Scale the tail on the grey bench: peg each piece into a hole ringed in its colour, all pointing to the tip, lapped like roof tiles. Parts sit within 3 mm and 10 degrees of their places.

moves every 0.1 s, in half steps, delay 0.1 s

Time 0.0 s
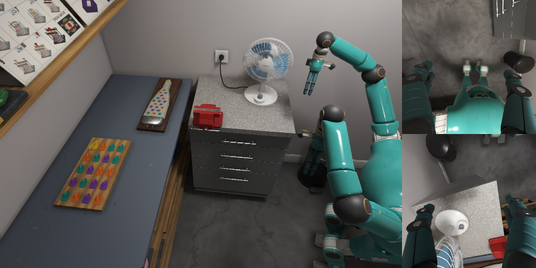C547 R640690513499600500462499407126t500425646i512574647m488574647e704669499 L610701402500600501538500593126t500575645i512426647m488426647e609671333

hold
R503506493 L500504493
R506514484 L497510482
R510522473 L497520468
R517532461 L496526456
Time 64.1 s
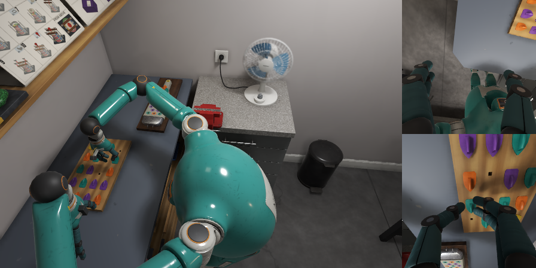C547 R391729425500599511401499514014t500484646i512515647m488515647e434667482 L414681324499600500498500600126t500575645i512426647m488426647e440658263

R493526480
R498518494
hold
R500502500
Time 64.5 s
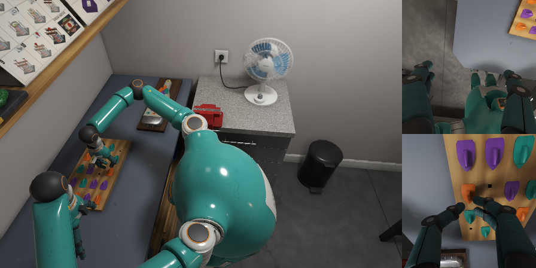C547 R390734422500599510401499515014t500484646i512515647m488515647e430670478 L414681324499600500498500600126t500575645i512426647m488426647e440658263

hold
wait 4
R501512502
R503524500
R502528499
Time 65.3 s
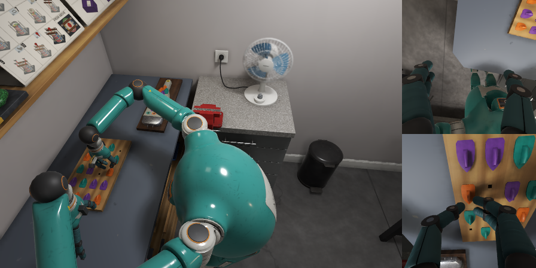C547 R390736422500599510401499515014t500484646i512515647m488515647e430672479 L414681324499600500498500600126t500575645i512426647m488426647e440658263

R500526500
R500520500
R500514500
hold
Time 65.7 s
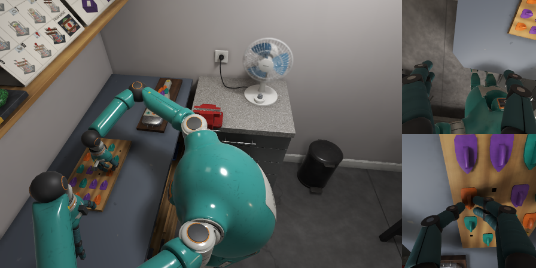C547 R390740421500599510401499515014t500484646i512515647m488515647e429673478 L414681324499600500498500600126t500575645i512426647m488426647e440658263

hold
Rt500505500i500496500m500495500
Ri500495500
Rt500506500i500495500m500494500
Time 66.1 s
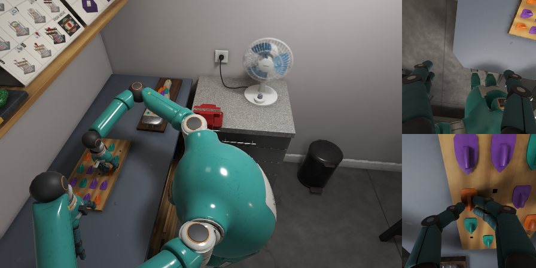C547 R390741421500599510401499515010t500486646i512513647m488513647e429674478 L414681324499600500498500600126t500575645i512426647m488426647e440658263

Rt500506500i500494500m500494500
Rt500500499i500499500m500494500
Rt500502499i500498499m500498499
Rt500505498i500496498m500497498
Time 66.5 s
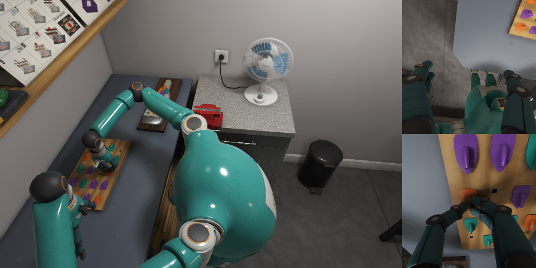C547 R390741421500599510401498515002t500490646i512510647m488509647e429674478 L414681324499600500498500600126t500575645i512426647m488426647e440658263

Rt500508497i500495498
hold
Rm500496498
hold
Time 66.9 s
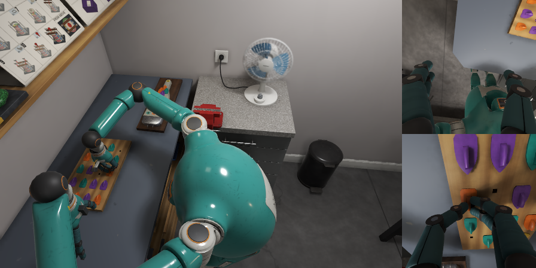C547 R390741421500599510401499515001t500491645i512510647m488509647e429674478 L414681324499600500498500600126t500575645i512426647m488426647e440658263

hold
R500492500
R500480500
R501464504
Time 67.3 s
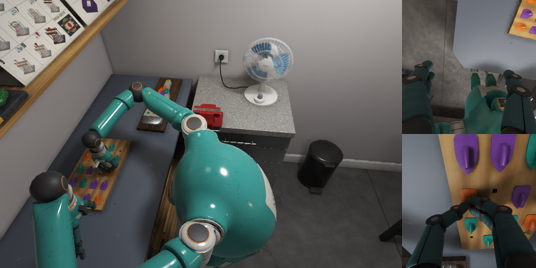C547 R390740421500599510401499515001t500491645i512510647m488509646e429673479 L414681324499600500498500600126t500575645i512426647m488426647e440658263

R502452510
R510442528e524468520
R520442549
R530452574
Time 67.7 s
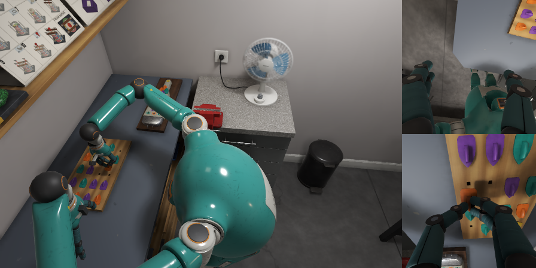C547 R392729426500599510401498514001t500491645i512510647m488509646e435667483 L414681324499600500498500600126t500575645i512426647m488426647e440658263

R536466590
R539484597
R540494599
R539498600
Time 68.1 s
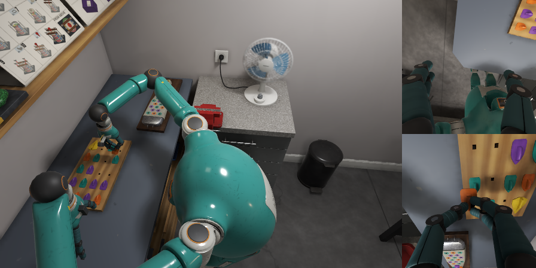C547 R399723443500600510401498514001t500491645i512510647m488509646e447666494 L414681324499600500498500600126t500575645i512426647m488426647e440658263

R540500602
R539500600
R540500599
R540500599
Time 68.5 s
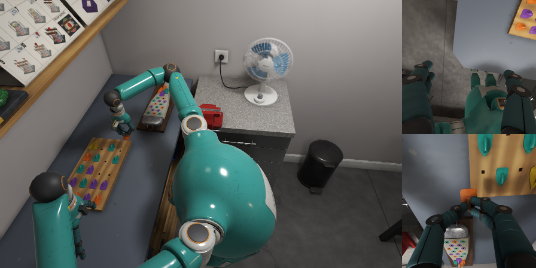C547 R408723466500600510401498514001t500491645i512510647m488509646e467666505 L414681324499600500498500600126t500575645i512426647m488426647e440658263

R539500600
R539500600
R540500599
R539500600e566500503
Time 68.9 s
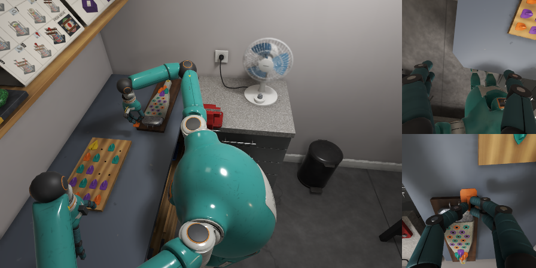C547 R416723488500600510401498514001t500491645i512510647m488509646e486665508 L414681324499600500498500600126t500575645i512426647m488426647e440658263

R539502600e557504501
R539500600e550502499
R540500599e544500496
R540502599e534500496
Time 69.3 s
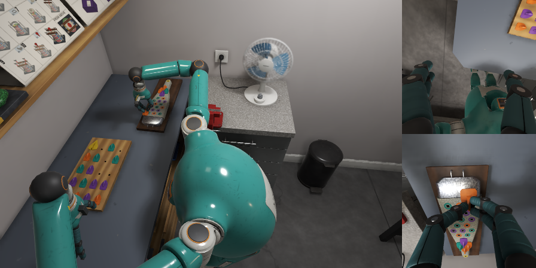C547 R425723510499600510401498514001t500491645i512510647m488509646e500665509 L414681324499600500498500600126t500575645i512426647m488426647e440658263

R539500600e527500496
R539500600e519500496
R539502597e512502499
R536504590
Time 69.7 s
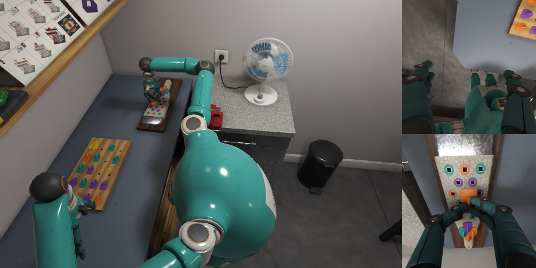C547 R435723535500600509401498515001t500491645i512510647m488509646e507665508 L414681324499600500498500600126t500575645i512426647m488426647e440658263

R532504580502500499500
R525510563
R518514546
R511514529
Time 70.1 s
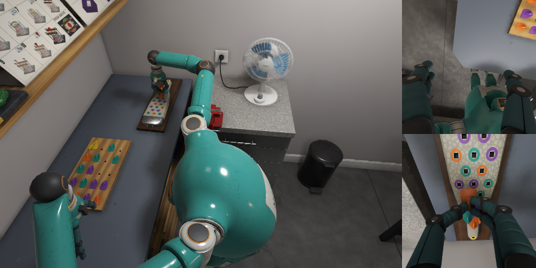C547 R441725551500600510401498515001t500491645i512510647m488509646e506665508 L414681324499600500498500600126t500575645i512426647m488426647e440658263

R506512513
R502508503
Rt500505498i500494498
hold
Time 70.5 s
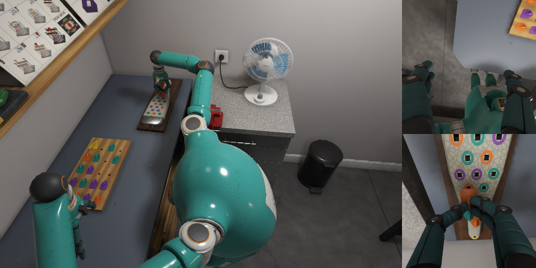C547 R443727554500600510401498515001t500491645i512510647m488509646e505665508 L414681324499600500498500600126t500575645i512426647m488426647e440658263

hold
hold
hold
hold
R500506500500504500500
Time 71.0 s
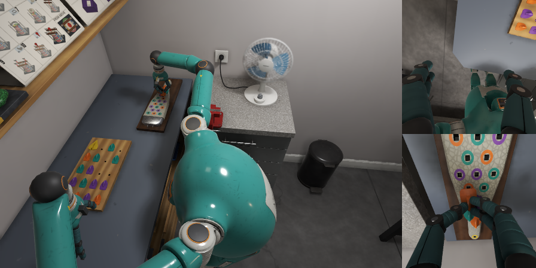C547 R443727554500599510401498515001t500491645i512509647m488509646e505665508 L414681324499600500498500600126t500575645i512426647m488426647e440658263

R500514500500506500500
R499518498500506500500
R500518500500504500500
R500518500500502500500
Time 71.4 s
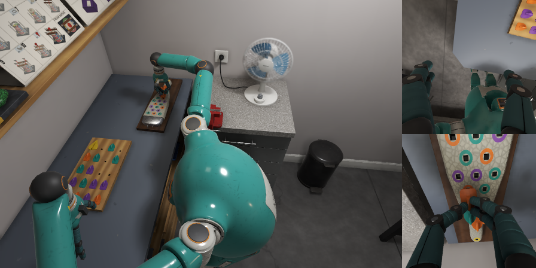C547 R443731554500599510402498519001t500491645i512509647m488509646e505665508 L414681324499600500498500600126t500575645i512426647m488426647e440658263

R500514500
R498510501
R500508500
hold
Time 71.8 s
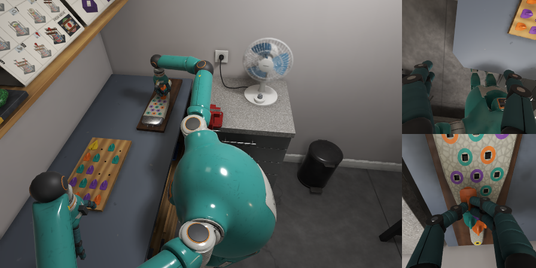C547 R443733554500599510402498519001t500491645i512509647m488509646e505665508 L414681324499600500498500600126t500575645i512426647m488426647e440658263

hold
hold
R500502500t500503499i500498499m500498499
R500500500t500501500i500499500m500499500
Rt500498500i500502500m500502500
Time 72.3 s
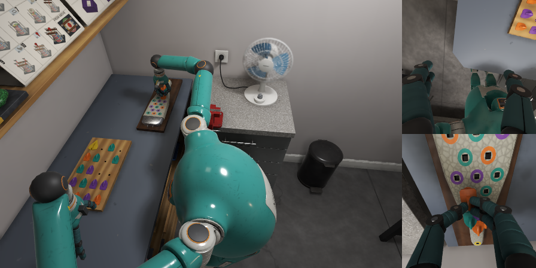C547 R443733554500599510402498519001t500491645i512509647m488509646e505665508 L414681324499600500498500600126t500575645i512426647m488426647e440658263

Rt500497500i500503500m500503500
Rt500496500i500504500m500504500
Rt500495500i500505500m500506500
Rt500495500m500507501
